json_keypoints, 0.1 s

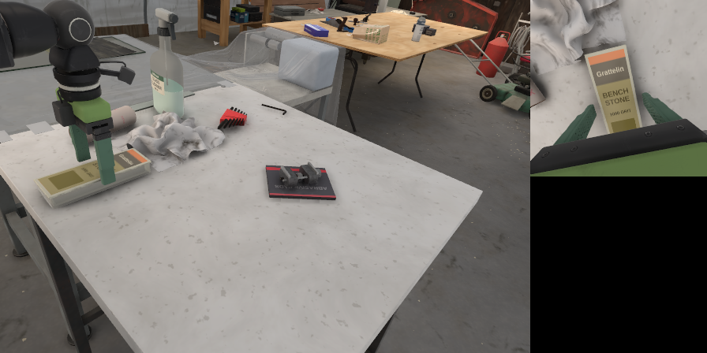R 509 -368 40, 0 0 -100, -71 -71 0, 92. Camera -84 -641 433, 83 -8 -55, -3 -99 10
{"arm": {"points": [508.6, -367.9, 160.3, 548.3, -328.1, 40.4, 469.1, -407.0, 40.1]}}

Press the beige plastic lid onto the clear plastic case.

{"arm": {"points": [508.9, -367.6, 183.7, 548.5, -327.8, 63.8, 469.4, -406.8, 63.5]}}
